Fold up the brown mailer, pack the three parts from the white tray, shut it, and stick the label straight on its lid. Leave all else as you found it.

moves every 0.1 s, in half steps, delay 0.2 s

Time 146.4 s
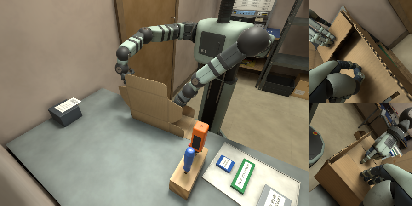C537 R478630428496600503588505452081t512489603i518589604m504589605r490590602e484559488 L520645405508599488595489470000t528434580i524409602m505467554r491468550e578539381

Rt500503501i500497501m500497500r500497500e500494500
R503502500t500507501i500493501m500493500r500493500 L503514500
R504502501t500510501i500490501m500490500r500490500
R504502501t500511500i500489500m500488500r500490500e499496502 L502514501
R504502501t500511500i500489500m500488500r500489500e500492503
R506502499t500504500i500497500m500498500r500495500e497494500 Li499499500
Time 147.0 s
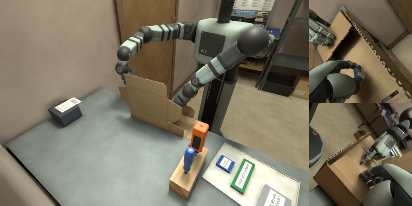C537 R478631428495600503588505452079t512494604i518585605m503586605r490585603e484559489 L520645405508599488595488470000t528434580i525407602m505467554r491468550e578539382

R506504499t501514500i500492500m500494500r500496500e501498498
R504504498t501525497i500485499m500491499e500498497
R506504499t502530494i500482498m500489499e498498499
R504502501t500492500i500501500m500498500
R507500498t500486501i500507501
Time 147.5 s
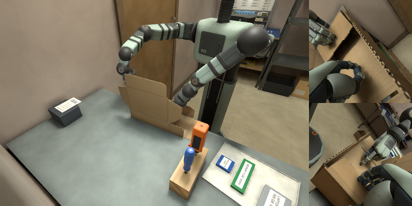C537 R480631427496600503588505452044t513515604i518570605m503573605r490573603e483557490 L520645405508599487595488470000t528434580i524406601m505467554r491468550e578539382

R511502496500500500500t500484501i500510501 L504516501
R510502497t500492500i500506500
R506502499t500499500i500501500m500501501 L503516500496500492500
R503502500t500502500i500498500m500502501 Li501501500
hold
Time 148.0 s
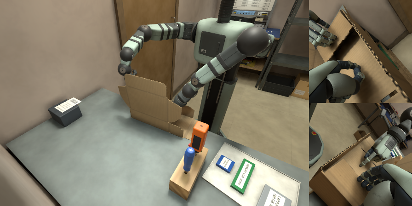C537 R481631427495600503588505452055t513504605i518573606m503571605r490573603e483557491 L520645406508599487595488470000t528434580i524406601m505467554r491468550e578539382

Rt500502500 Li501502501
R499502502 Li500502501
Rt500504500i500498500m500499500 Li500503501
R499508502t501513499i500493499m500495499r500494500 Li500503501
R498518499t501523497i500487499m500492499
R498526499t502529494i500485498m500490498
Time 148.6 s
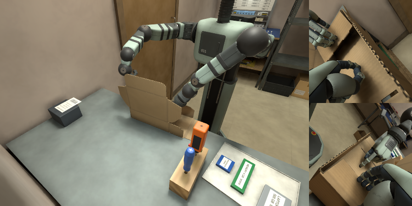C537 R482632426495600503588505452052t513507605i518571606m503572605r490573603e483557491 L520645405508599487595488470000t528434580i524406601m505467554r491468550e578539382

R501530498502500501500m500493499 Li500503501
R502530497t502528492i499485497m500491499r500496500 L506516499i500503501
R502528497t501520496i499492499m500494500r500493500
R504524498t501512498i500499500m500498501r500492500 Li501502501
R505522496t500506499i500505501m500502501
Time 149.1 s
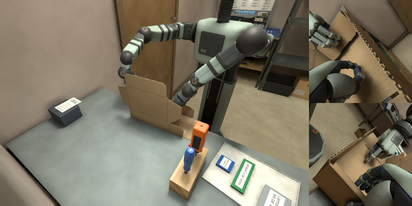C537 R480636427494600503587507451031t513517604i518559604m503562604r490567603e483560489 L519645406508599487595488470000t528434580i524408602m505467554r491468550e577539382

R505518497t500502500i500506501m500503501
Rt500501500i500504501m500503501
Rt501500500 Li500503502
Rt501500500i500502500m500502500
Rt499500500
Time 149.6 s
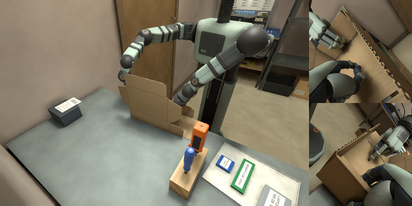C537 R480641427495600503587506452031t513517604i517561605m503561605r490559603e484562488 L520645405508599487595488470000t528434580i525407601m505467554r491468550e578539382

R502502501i500502500 Li500502501
Rt499500500
Rt500504500i500499500m500499500 Li500503501
R498502503t501514497i500493499m500497499r500499499
R495502503t502525494i500487498m500494499r500498499
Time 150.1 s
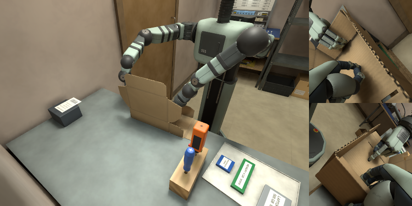C537 R480641427495600503587506452036t512514604i517563605m503563605r490559603e484562488 L520645405508599487595488470000t528434580i524406602m505467554r491468550e578539382

R495500503t503528491i500486496m500493498r500496499 Li500502501
R499498502i500489497 Li500502500
R500498500t503525491i500486496m500492498r500497499e500490500 Li500502500
R500498500r500497499e500488500
R499498502i499485496m500492499e500498497 L507514501i500503501
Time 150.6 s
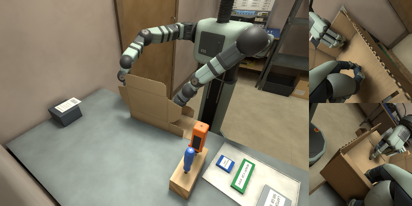C537 R478642428495600504587506452021t513523603i518556604m503557604r490557602e484562488 L520645406508599487595488470000t528434580i524407602m505467554r491468550e578539382

R499498502498500499500t503525490i499485495m500492498e501500498
R499496502495500496500i499485495m501492498r500498500e500504500 L507516501i499504501
R499496502493500492500t503523491
R502494501493500489500t503522491i500486495m500493498 Li500504502
R502492501493500487500t503521491m500493498r500499500 Li500505502
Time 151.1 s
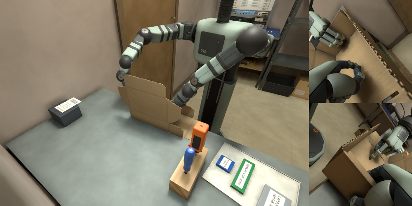C537 R477642428497600502587504451010t513529602i517551604m504552604r490554601e483561489 L520645406509599487595488470000t528434580i524407601m505467554r491468550e578539382

R503492500493500487500t503521491r500498500
R501492498493500489500t503521491i499489496m500495499 Li500504502
Rt503522490i498488496m500494498 Li500504502
Rr500499500
R504494498498498499500t503522490i499486495m501492497r500499500
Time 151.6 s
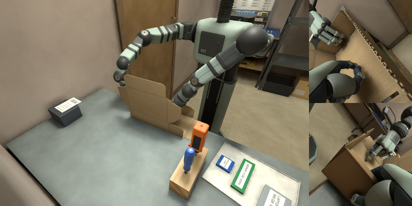C537 R477641429507600496587492451004t513532603i518548604m503549604r490551601e483563490 L520645406508599487595488470000t528434580i524408602m505467554r491468550e578539382

Rt504523490i500486494
Rr500499500
R504498498t503521491i500488495m500493497
R502508497501500496500t503517493i501491496m499494497
R502518497501500493500t502515495i501492497m499495498
R502528497502500491500t502513496i501493498 Li500505501
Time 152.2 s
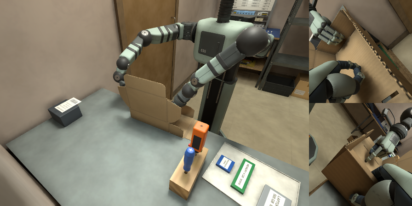C537 R477641429507600496587491452004t512531603i516547604m504548604r490550601e483563490 L520645406508599487595488470000t528434580i524407602m505467554r491468550e578539382

R503532500502500491500t502512496i500494498m501496498
R503528500500500490500t502511496 L504518498
R503524500499500492500i500495498 Li501506502
R502528501502500491500t501512496m500498500 Li500507502
R502532501503500492500r500501501
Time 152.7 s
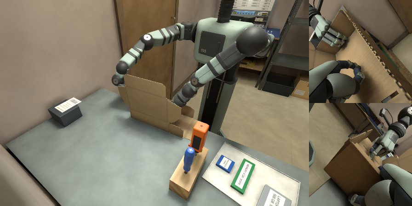C537 R477645428515599496586485452005t513530604i518547604m504547604r490550601e486568485 L520645406508599487595488470000t528434580i524407601m505467554r491468550e577539382

Rt501512496i499496499
R503530502504502495500 Li501507503
Rr500499500 L505520497
Ri500496498
hold
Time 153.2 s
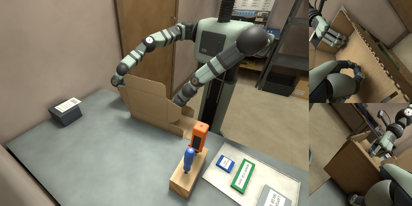C537 R477645428518598495586481452005t513529604i517547605m504547605r490551602e488571482 L520645406508599487595488470000t528434580i523407601m505467554r491468550e577540382

hold
Li501508503
Rt500507498i500498499m500499499
Rt500501500i500499500m500499500
Rt500499500i500501500m500501500r500501500
hold
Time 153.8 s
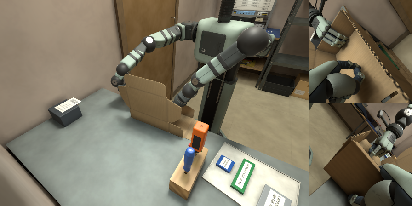C537 R477645428518598495586482452005t513529604i518547604m504547605r490550602e488571482 L520645406508599487595489470000t528434580i524407602m505467554r491468550e577540382

Rt500499500i500501500m500502500r500502500 Li501508503
Rt500498500i500502500m500502500r500502500 L506520499
Rt500495500i500504500m500504500r500505500
Rt499490501i500508500m500509500r500507500 Li501507502
Rt499489502i500508501
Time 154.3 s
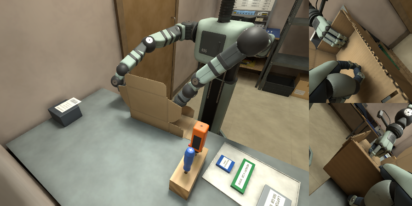C537 R477645428518598495586481452008t514528603i518549604m504549605r490552602e488571482 L520645406508599487595489471000t528434580i524407602m505467554r491468550e577540382

Rt498487502
Rt498486502 Li500508502
Rt498485502i500501500 Li500509503
Rt498484503i500501500 Li500510503
Rt497483503
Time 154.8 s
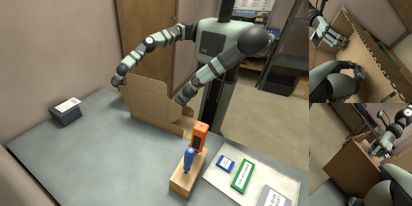C537 R477645428519598494585481452020t514525602i518558605m504558605r490559602e488571482 L520645406508599487595489471000t528434580i524406601m505467554r491468550e577540382

Rt497482502 L506512499
R501526506t497480502 L507492498
R501520506504500498500t497479502e498506506 L511470496499496492500i500511503
R501506508503500502500t496478502e489490517 L513452493509484495500i500504501
R503492510502502504500t495477502e485480526 L522452492521468496500i500494498
R502480507498502503500t496480501e482474529 L531466489531450496500i500492498
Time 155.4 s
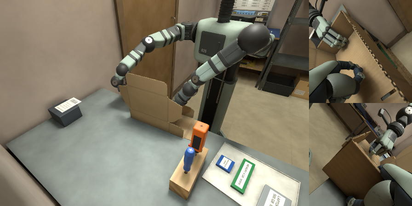C537 R477645427519598495585481452022t515524603i518558605m504558605r490559602e487570483 L521642405511599487595486472000t528434580i524415604m505467554r491468550e578536382

R503468505496502505500t497488500e486472527 L538480487539440495500
R505460504496502505500t501509500e488472521 L540486485541438496500i500497499
R506454502498502506500t502516500 L542488485541438496500
R504446501501502508500t503516499 L542490485541438496500
R506442499505504509500 L542492485541436496500
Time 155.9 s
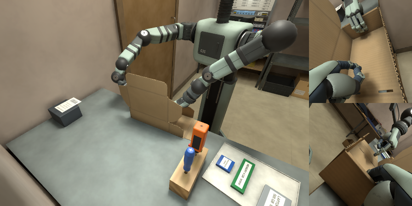C537 R477639428514599493586484451042t510504605i518558605m504558605r490559602e482562492 L529634402512597522598485513000t528434580i524409602m505467554r491468550e594534374

R515444494507506511500 L541492486542436498500
R532456485509506512500t500502500 L541492486542438498500
R548478474509506512500 L541492484541438496500
R559498467507506511500 L536492483540438498500
R561508467505506509500 L534492483541436496500e566530496
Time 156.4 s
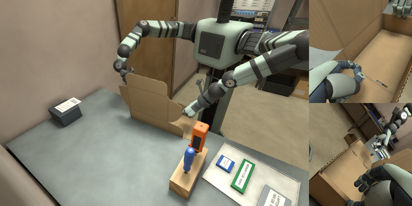C537 R479626427506600497585493448026t513519604i518558605m504558605r490559602e481551496 L538631400492582557578470554000t528434580i524408602m505467554r491468550e615539367

R556520470504504508500 L528492481541436496500
R542538479503502505500 L518490476541438496500
R528552487 L509490472542438498500
R518556494e505542481 L499490466542436498500
R511552496 L488490460541436496500
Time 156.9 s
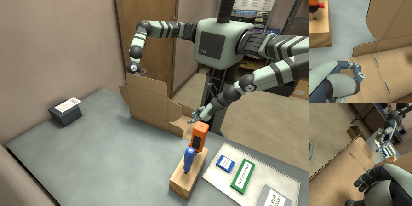C537 R493628419496600503583505444026t513520605i518558605m504558605r490559602e483552491 L546628395455558568537442573000t528434580i524408602m505467554r491468550e633545366

R506540499 L479490456541438496500
R503530502 L468492450535446497500
R502524504 L455498444521466499500
R499520504 L453502450510484500500
L473502473
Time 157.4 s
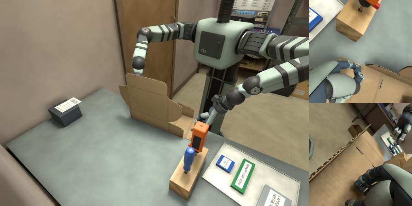C537 R497641417496600503582505444026t513520605i518558605m504558605r490559602e484560488 L541625381419535546493415551000t528434580i524408602m505467554r491468550e635546366

hold
hold
hold
L500498503
hold
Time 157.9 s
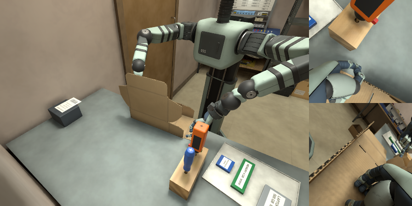C537 R497644417496600503583505444026t513520605i518558605m504558605r490559602e484561488 L534626374415533542489412547000t528434580i524408602m505467554r491468550e629546366

R499500504 L498498503
hold
hold
L500500503
hold
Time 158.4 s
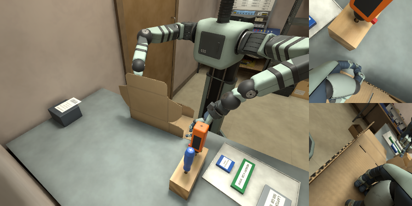C537 R497644417496600503582505444026t513520605i518558605m504558605r490559602e484561488 L534625374415533542489412547000t528434580i524408602m505467554r491468550e629546366

R500504503
R500516503 L500498503
R500524503
R499528504
Ri499503501m500501501
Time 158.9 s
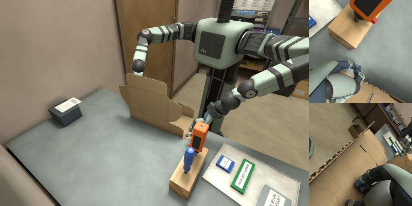C537 R497645417497600502583504444024t513520605i518556604m504558604r490559602e484562488 L534625374415533542489412547000t528434580i524408602m505467554r491468550e628546366

R495524506i499505502m500502502
R495522506
Ri499506502m500503502
Ri499507502
Ri499508503m499504502
R495522506t500501500i499509503
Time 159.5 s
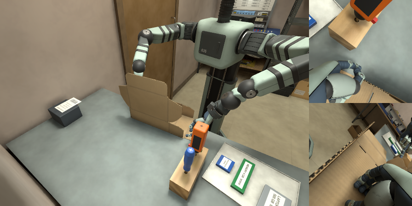C537 R498645417497600502583503444024t512519605i518555604m504557604r490559602e485562487 L534625375415533542489412547000t528434580i524408602m505467554r491468550e628546366

Rm499505502
Ri499510502
R496522505i499511502 L491500505
R496520505i499511501m500504501 L468502518499502502500
Ri499512501 L459504534500502503500
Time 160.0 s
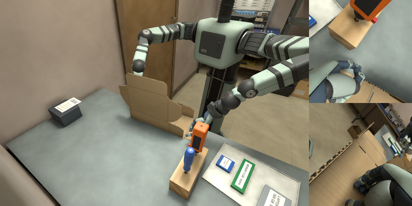C537 R497644417498600502583503444024t513520605i518555605m503558605r490559602e485562487 L534625375415533542489412547000t528434580i524408602m505467554r491468550e628546366

Ri499512501 L473502547e471506498
L496500558502500497500
R499518504i499512502m501503502 L508498562502498494500
L504496564504498495500
Rm501502502 L486496563504498495500
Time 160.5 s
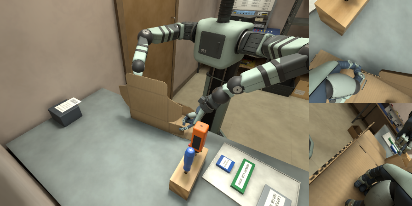C537 R497645417497600502583503444025t513520605i518557605m503560605r490559602e484562487 L529626386416533543489412547000t528434580i525407602m505467554r491468550e620546365

R500518503i499512501 L469498559505498497500i498501501
L453498550504500498500
Rm500501501 L443498537502502501500i498502501
L438500520499502504500i499502501
L438502505496502505500
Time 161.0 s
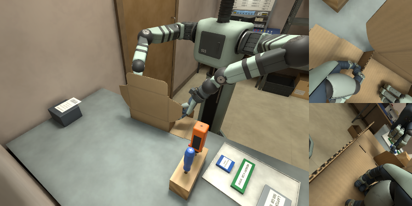C537 R497644417497600502583503444026t513520605i517559605m504560606r490559602e484562487 L522625401416534543486411544000t528434580i524406602m505467554r491468550e607543367

L445502490495500503500
Rm499501501 L469502488i501501500
Rm499500501 L510502500506502499500i501500500
L547500511511504496500
Ri500510501 L571500513511504493500i501500500
